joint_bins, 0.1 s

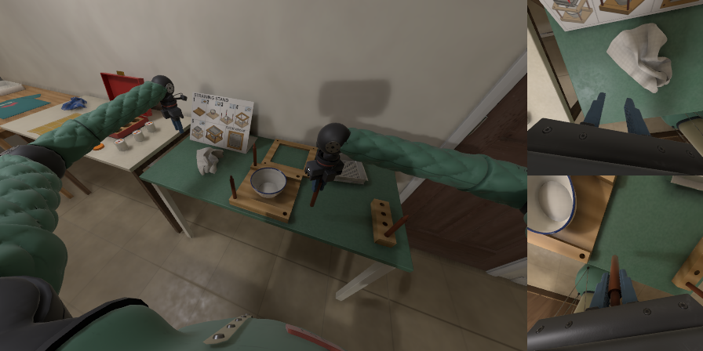R joints 74 46 -80 128 80 -96 57, 588 -120 194, 0 -1 -100, 39 -92 1, 17. L joints 69 56 -62 76 76 -97 -19, 881 566 201, 0 0 -100, -58 -81 0, 35. Torso joints 681. Base. Camera 144 15 682, 69 10 -71, 15 -99 0

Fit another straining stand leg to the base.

129 118 127 127 128 126 137 0 128 128 128 128 128 128 128 81 127 128 128 128
